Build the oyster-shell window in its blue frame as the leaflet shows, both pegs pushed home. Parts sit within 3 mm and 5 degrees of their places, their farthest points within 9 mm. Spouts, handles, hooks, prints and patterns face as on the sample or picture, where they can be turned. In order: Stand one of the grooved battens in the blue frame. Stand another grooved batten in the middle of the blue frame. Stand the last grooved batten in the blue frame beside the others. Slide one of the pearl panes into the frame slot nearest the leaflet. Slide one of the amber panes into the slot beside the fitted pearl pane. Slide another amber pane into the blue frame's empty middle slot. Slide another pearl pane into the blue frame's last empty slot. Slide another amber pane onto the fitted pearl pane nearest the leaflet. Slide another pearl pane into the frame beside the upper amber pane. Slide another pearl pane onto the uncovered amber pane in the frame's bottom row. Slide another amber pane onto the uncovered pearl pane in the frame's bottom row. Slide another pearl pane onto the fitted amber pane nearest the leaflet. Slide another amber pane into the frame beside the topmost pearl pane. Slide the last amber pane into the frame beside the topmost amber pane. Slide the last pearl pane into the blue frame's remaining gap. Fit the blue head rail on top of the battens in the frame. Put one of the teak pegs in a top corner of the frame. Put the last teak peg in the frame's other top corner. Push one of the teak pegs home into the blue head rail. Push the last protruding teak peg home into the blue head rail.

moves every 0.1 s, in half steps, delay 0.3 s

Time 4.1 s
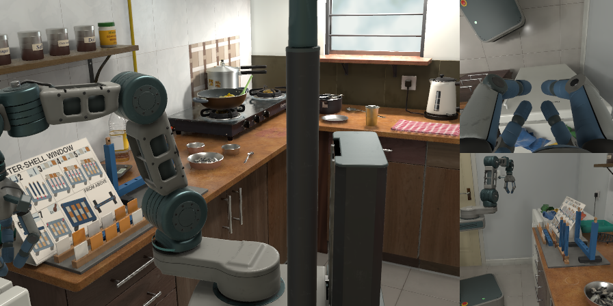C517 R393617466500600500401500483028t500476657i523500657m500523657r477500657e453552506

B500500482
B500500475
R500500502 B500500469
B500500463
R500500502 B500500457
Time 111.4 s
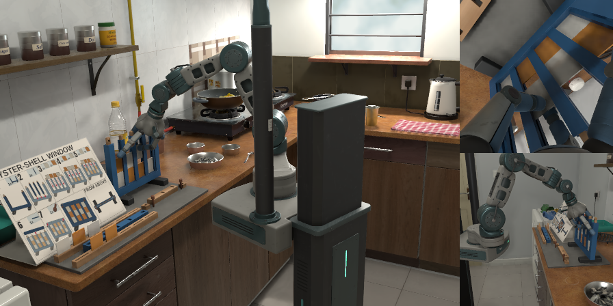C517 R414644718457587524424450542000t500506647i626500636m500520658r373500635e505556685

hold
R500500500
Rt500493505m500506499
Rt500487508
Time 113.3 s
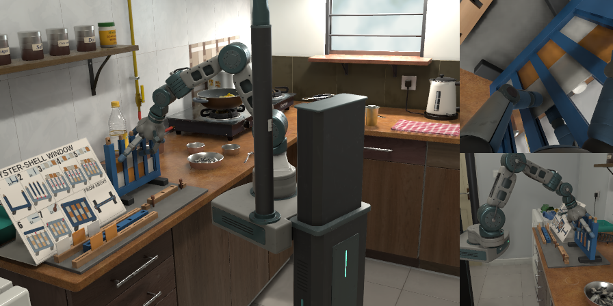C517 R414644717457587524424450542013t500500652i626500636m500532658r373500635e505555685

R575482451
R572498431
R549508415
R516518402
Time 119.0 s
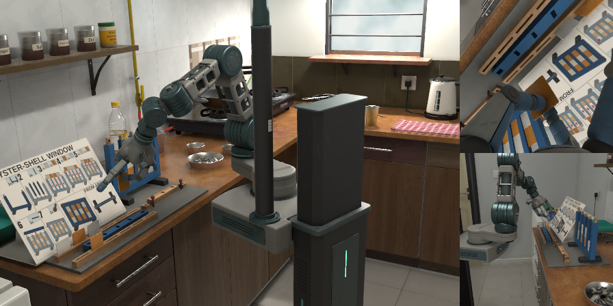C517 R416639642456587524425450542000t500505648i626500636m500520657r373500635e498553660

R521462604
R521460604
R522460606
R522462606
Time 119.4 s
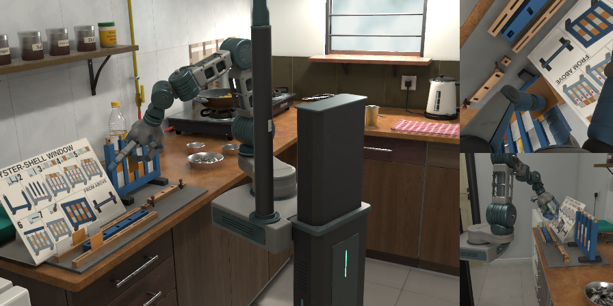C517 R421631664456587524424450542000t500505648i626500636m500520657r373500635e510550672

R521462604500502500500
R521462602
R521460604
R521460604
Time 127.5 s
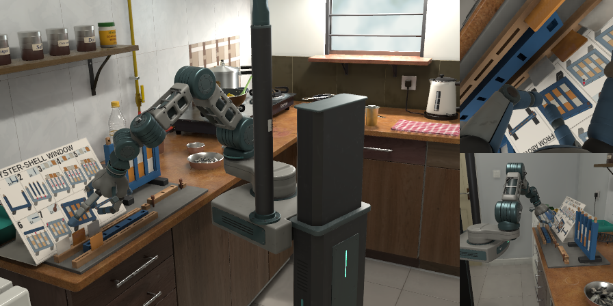C517 R395662616457587525425450543013t500500652i626500636m500532657r373500635e471570633

R495524505
hold
R498502502
hold
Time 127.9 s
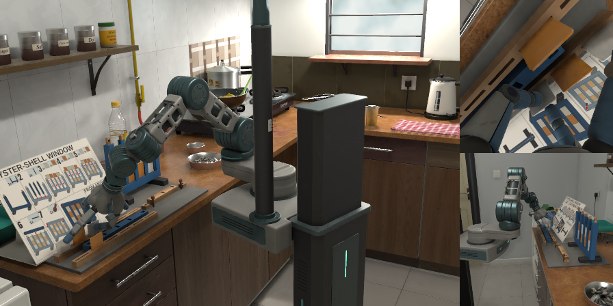C517 R394671613456586525425450542013t500500652i626500636m500532657r373500635e468575630

hold
R502500500
Rt500506496m500495501
hold
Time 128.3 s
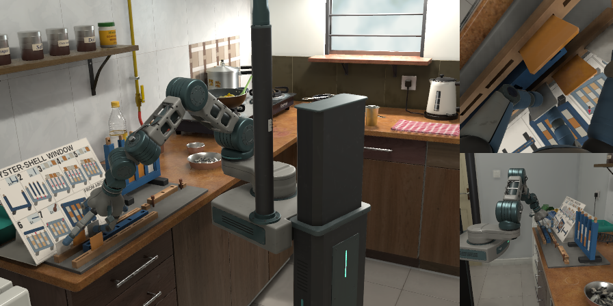C517 R393672614456586525425450542013t500500652i626500636m500532657r373500635e468575630

Rm500495501
Rm500493500
Rm500492499
hold
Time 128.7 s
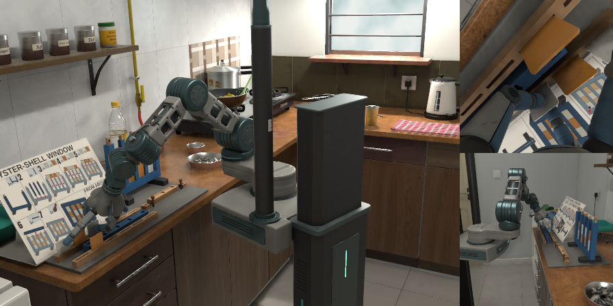C517 R393672614456586525425450542004t500505649i626500636m500528658r373500635e468575630

Rm500495499
Rt500500499m500494498
Rt500501498m500492498
Rm500491497
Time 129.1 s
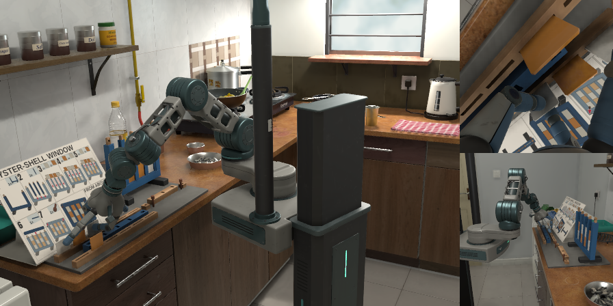C517 R393672614456586525425450542000t500506648i626500636m500522658r373500635e468575630

Rt500502498m500491497
Rt500503498m500491496
hold
R500496500
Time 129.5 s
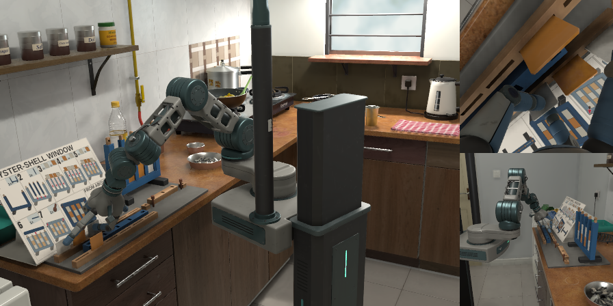C517 R393672614456586525425450542000t500505648i626500636m500520658r373500635e468575630

R500484500e507502505
R500468500e512494510
R500446502e512476512
R501428506e517468517
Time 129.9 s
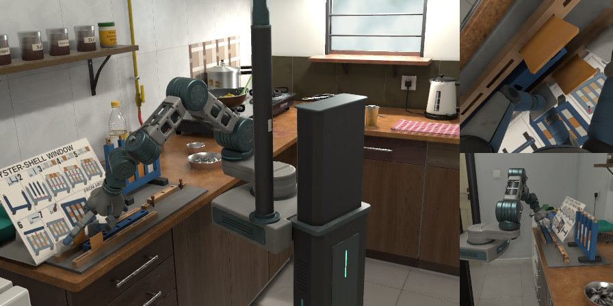C517 R393671613456586525425450542000t500505648i626500636m500519658r373500635e468575631

R505414519
R511412541
R517426566
R520440584
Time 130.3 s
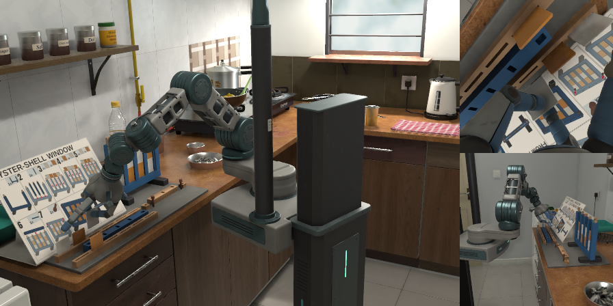C517 R394656615456586525425450542000t500505648i626500636m500519658r373500635e472568635

R523446591
R523446591
R523446589
R523446589
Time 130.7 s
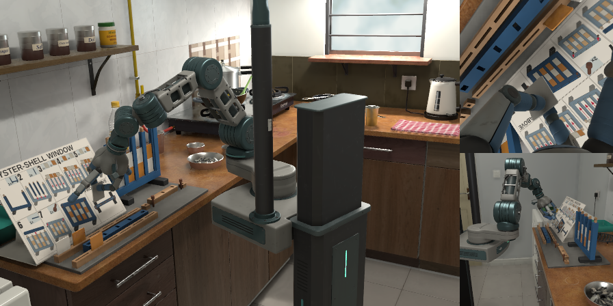C517 R398642632456586524425450542000t500505648i626500636m500519658r373500635e482560648

R523446589
R523446591
R521444592
R521444592
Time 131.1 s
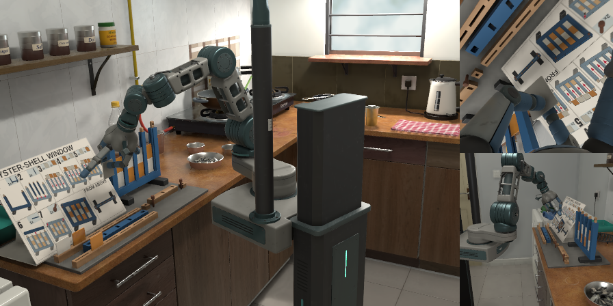C517 R403631651456586524425450542000t500505648i626500636m500519658r373500635e492554661

R523446589
R519448590
R509452592500502500500
R492462586
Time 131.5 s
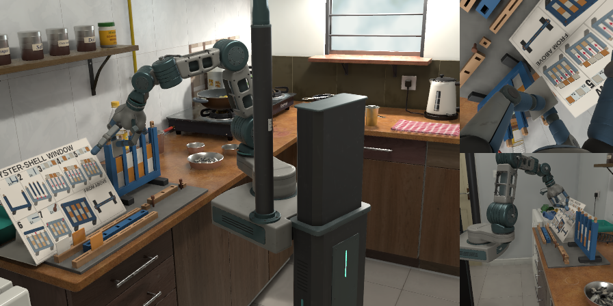C517 R407619670456586524425450542000t500505648i626500636m500519658r373500635e503551670

R465480573
R452496551
R456504530
R474504516
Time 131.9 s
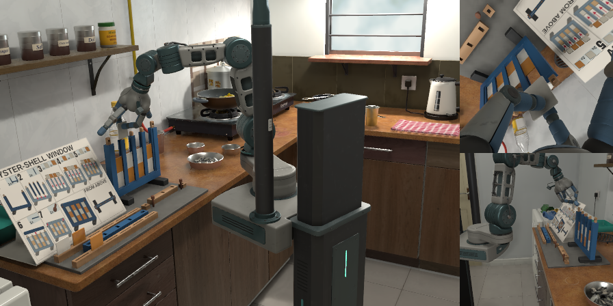C517 R406611688456587524425450543000t500505648i626500636m500519658r373500635e504551674

R491500508
hold
hold
R500500500
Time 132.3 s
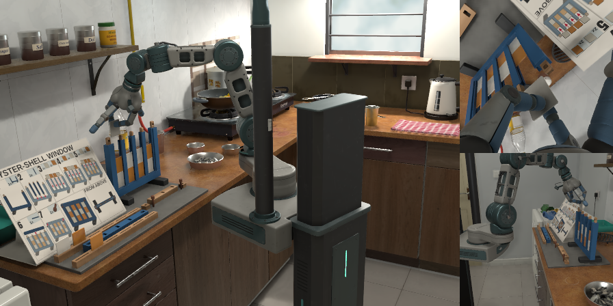C517 R399612693457587525425450543000t500505648i626500636m500519658r373500635e498552675

R500504500
R498512498
R498522498
R500530500
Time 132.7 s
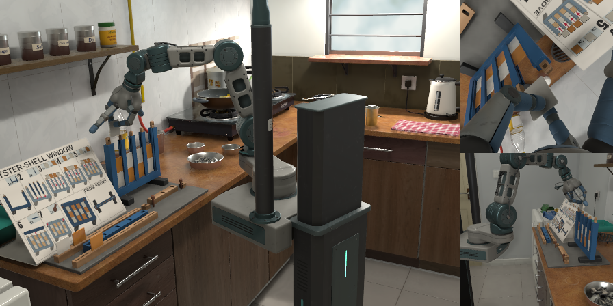C517 R399612693456587525425450543000t500505648i626500636m500519658r373500635e498552675

R502536500
R500544500
R500550498
R502554498
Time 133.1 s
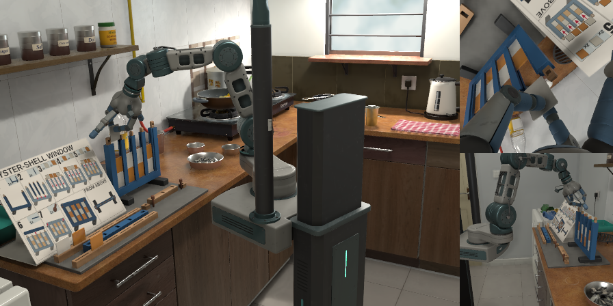C517 R399618692456587525425450543000t500505648i626500636m500519658r373500635e498553675

R502548500500502500500e492514501
R500536500
R500522500
hold
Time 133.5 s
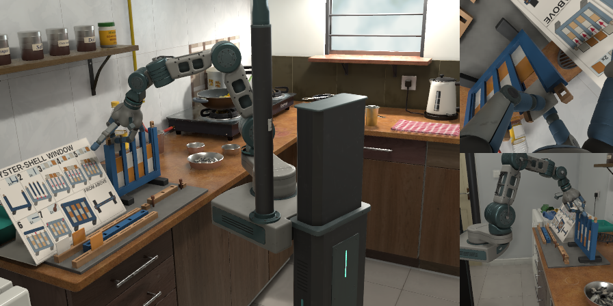C517 R399629692457587525425450543000t500505648i626500636m500519658r373500635e496555675

hold
hold
Rt500489507m500506499
Rt500482511
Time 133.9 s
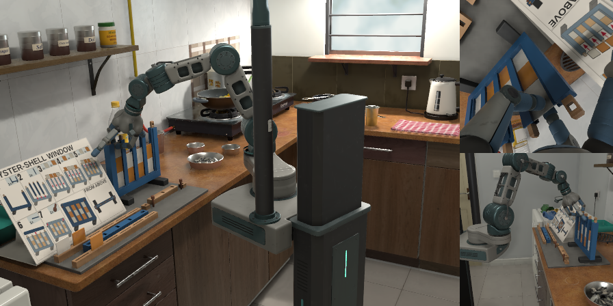C517 R399632692457587525425450544000t500505648i626500636m500519658r373500635e496555675

Rt500478512
Rt500493504m500506499
Rt500507496m500508500
Rt500513494m500507501
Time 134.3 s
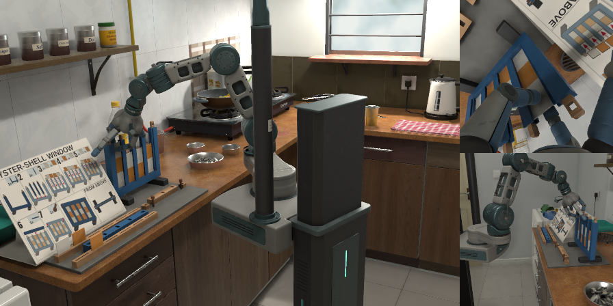C517 R399632692457587525425450544016t500489658i626500636m500524657r373500635e496555675

Rt500510495m500505501
Rt500506497
hold
hold
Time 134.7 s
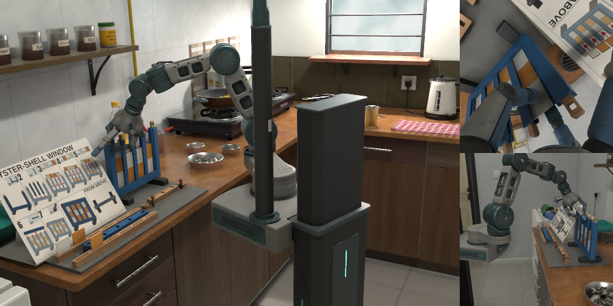C517 R399632692457587525425450544015t500497654i626500636m500531657r373500635e496555675

R502488500
R504474499
R511456494
R524448486
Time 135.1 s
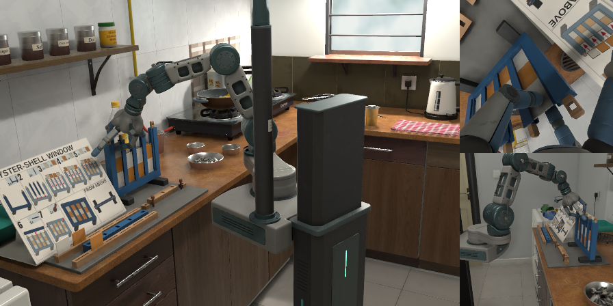C517 R399631692457587525425450544013t500500652i626500636m500532657r373500635e496555675

R553462467
R577484449
R571504429
R548520413
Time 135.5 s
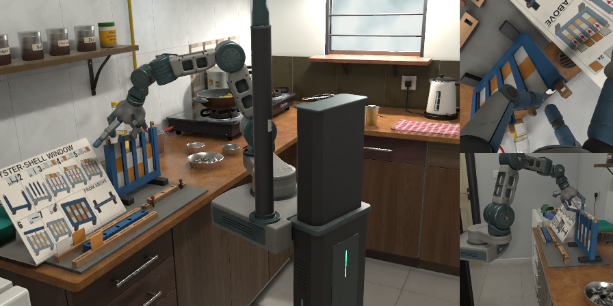C517 R405622689457586525425450544013t500500652i626500636m500532657r373500635e503552675

R514536400
R491544396
R483546395
R481546396
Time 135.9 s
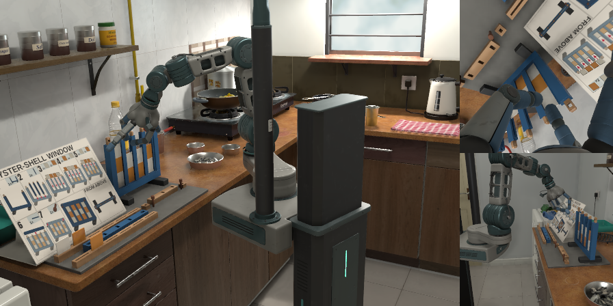C517 R416625671456586525426449544013t500500652i626500636m500532657r373500635e509551672

R481546398500498500500
R481546400
R483546397
R483544397
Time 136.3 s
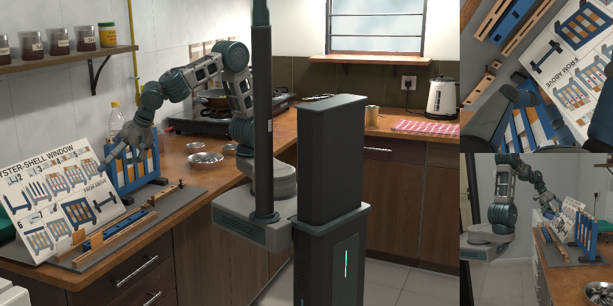C517 R412635649457586526425450543013t500500652i626500636m500532657r373500635e497553662

R483544397
R481544398e458536428
R481546398498498500500
R483546399
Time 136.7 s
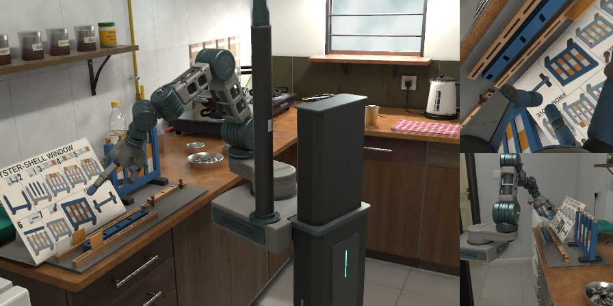C517 R408645627457586526425450543013t500500652i626500636m500532657r373500635e486558647

R481544398
R483546399
R486550415
R489554435
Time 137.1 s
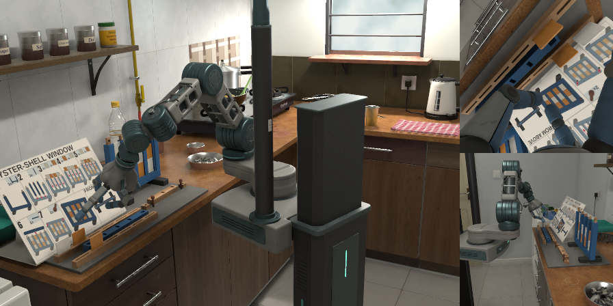C517 R404654605457587525425450543013t500500652i626500636m500532657r373500635e477567631

R492556467
R496554490
R496538503
R497524505
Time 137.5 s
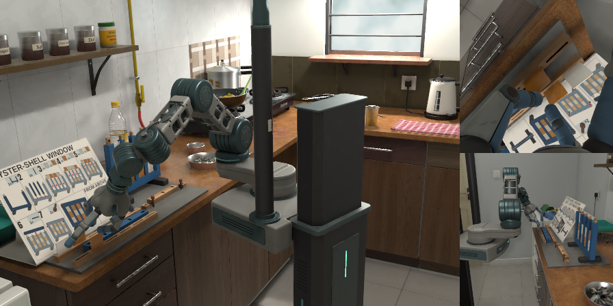C517 R402666591457587525425450543013t500500652i626500636m500532657r373500635e471575618

R496510503
hold
hold
hold
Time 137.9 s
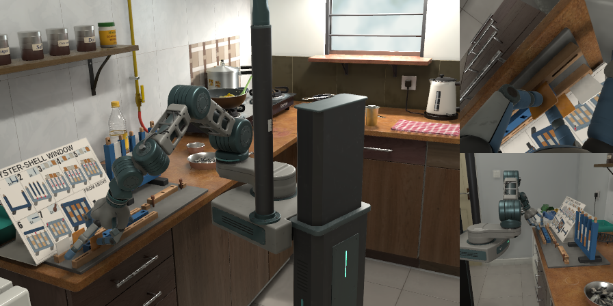C517 R401672592456587525425450543013t500500652i626500636m500532657r373500635e470578617

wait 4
Rt500506495m500495501
hold
Rm500495501
Rt500502499m500493500
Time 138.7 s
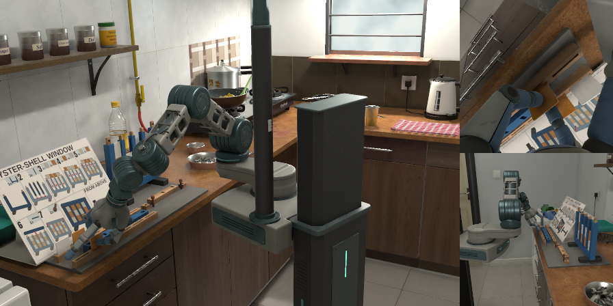C517 R401672592456587525425450543012t500501651i626500636m500532658r373500635e470578617

Rm500492499
R500500502
hold
Rm500495499
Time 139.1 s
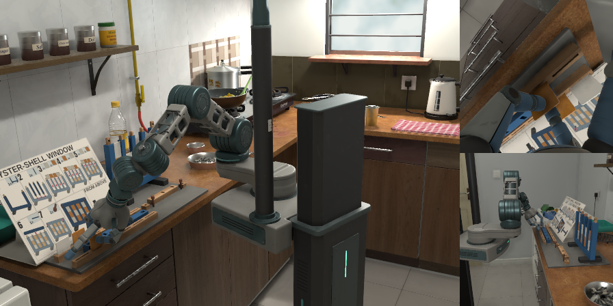C517 R401672592456587525425450543000t500506647i626500636m500524658r373500635e470578617

Rm500493498
Rm500491497
Rm500490497
Rm500490496
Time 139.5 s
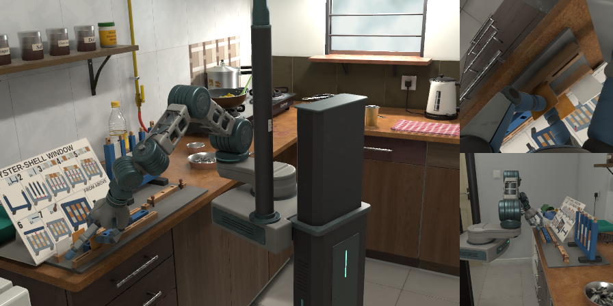C517 R401672592456587524425450543000t500506648i626500636m500521658r373500635e470578617

R500498500
R500488502
R500472502
R500448500
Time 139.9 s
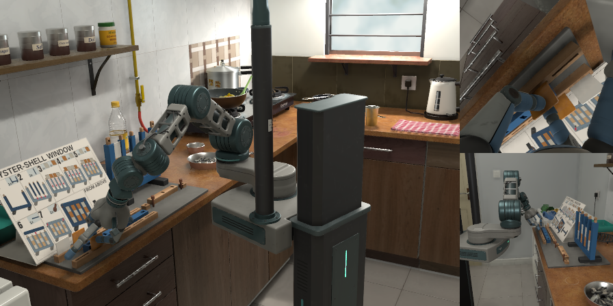C517 R401672592456587525425450543000t500505648i626500636m500520658r373500635e470578617

R500430502
R504418524
R508416549
R513430577
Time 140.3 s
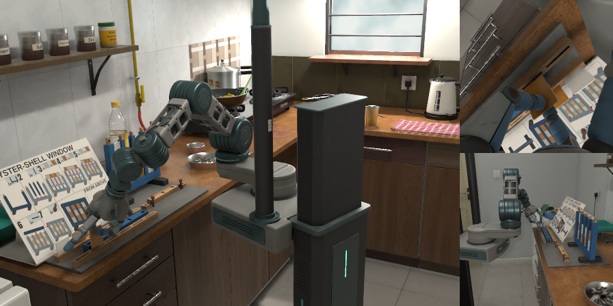C517 R401662592456587524425450543000t500505648i626500636m500519658r373500635e472573620

R516448595
R517458603
R519458604
R519458602
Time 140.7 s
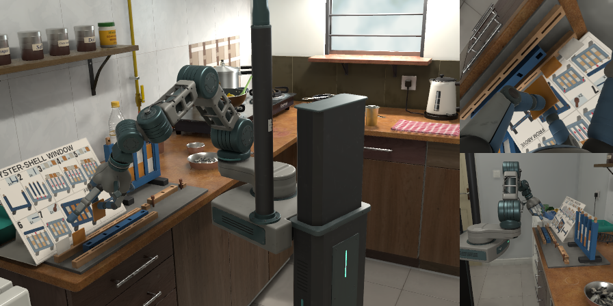C517 R404647607456587524425450543000t500505648i626500636m500519658r373500635e478563633

R517458603
R515458603
R517458603
R517458605
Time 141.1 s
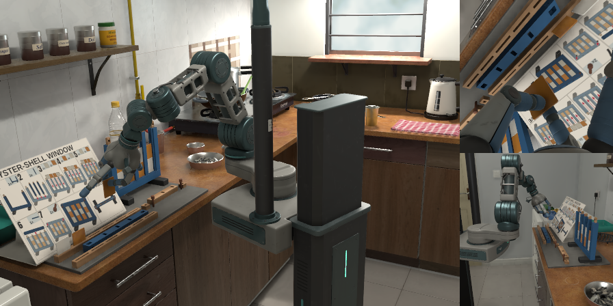C517 R407638629456587524425450543000t500505648i626500636m500519658r373500635e488556650

R517456605
R517456603
R517458605
R517458605
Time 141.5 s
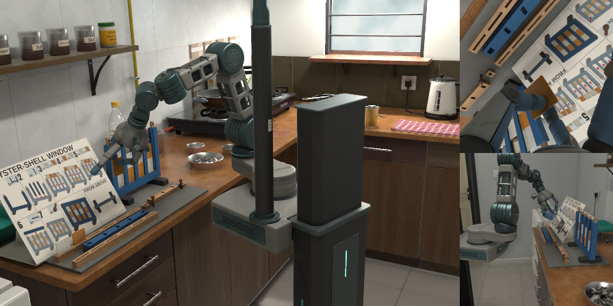C517 R411629651456587524425450543000t500505648i626500636m500519658r373500635e499552664

R517458605
R517458603
R515458603
R507460602
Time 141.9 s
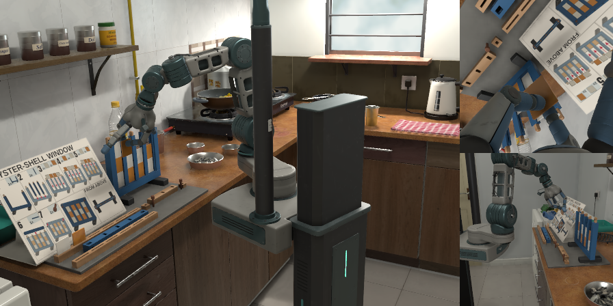C517 R414620673456587524425450543000t500505648i626500636m500519658r373500635e510550673

R496468598
R471482584
R452494567
R452502540
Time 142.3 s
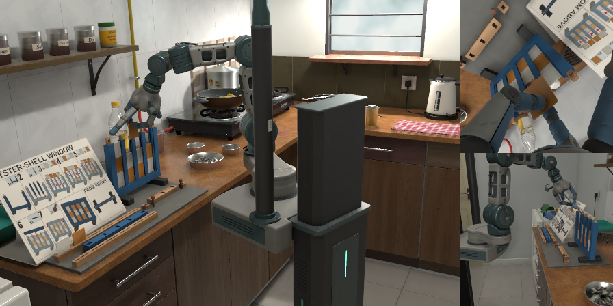C517 R416612695456587524425450543000t500505648i626500636m500519658r373500635e515550677

R467504522
R485502509
hold
hold
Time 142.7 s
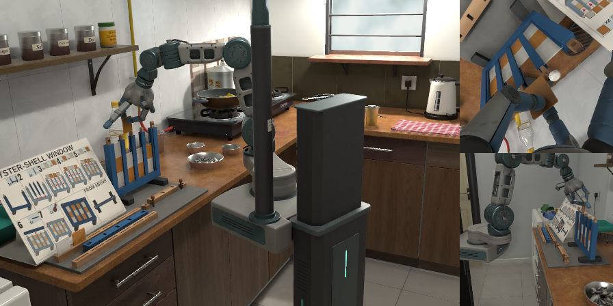C517 R407611705457587524424451543000t500505648i626500636m500519658r373500635e506552679

hold
hold
hold
hold
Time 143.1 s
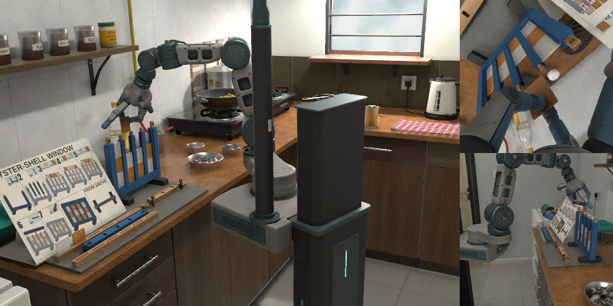C517 R407612705457587524425450543000t500505648i626500636m500519658r373500635e505552679

hold
R498510498
R498520500
R500528500
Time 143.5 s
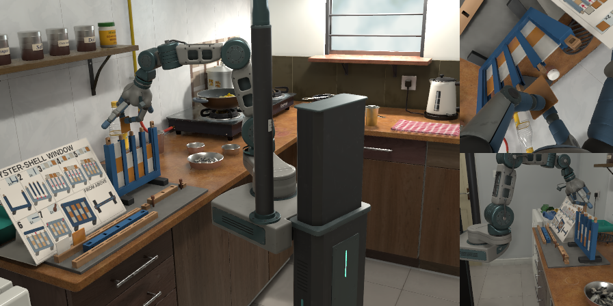C517 R407612705457587524425450543000t500505648i626500636m500519658r373500635e505552679

R500532500
R500542500500502500500
R500550500e495510505
R502552498
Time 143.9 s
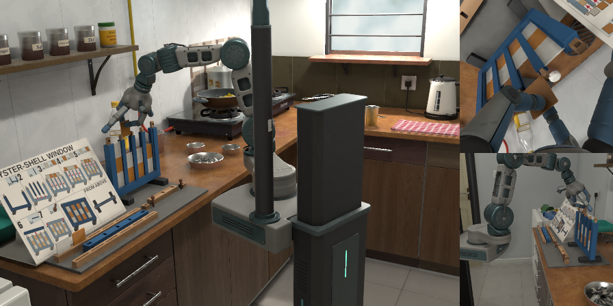C517 R406617705457587525425450543000t500505648i626500636m500519658r373500635e505552679

R504548499
R500540500
R500526500
R502512500
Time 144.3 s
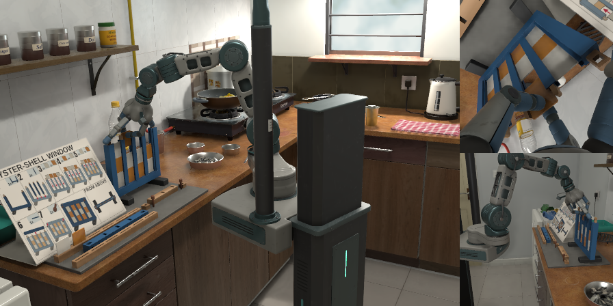C517 R407628705457587525425450544000t500505648i626500636m500519658r373500635e503554680

hold
hold
hold
Rt500494504m500506499
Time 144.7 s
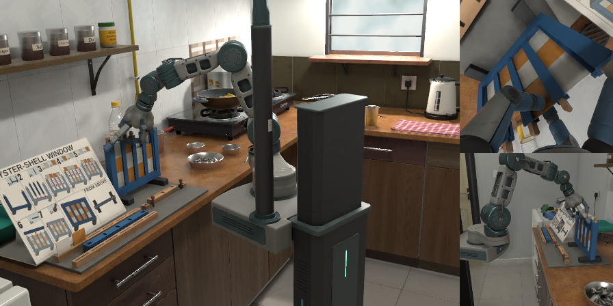C517 R406631705457587525425450544000t500505648i626500636m500519658r373500635e503554680

Rt500490506
Rt500487508
Rt500494504m500506499
Rt500502499m500507500
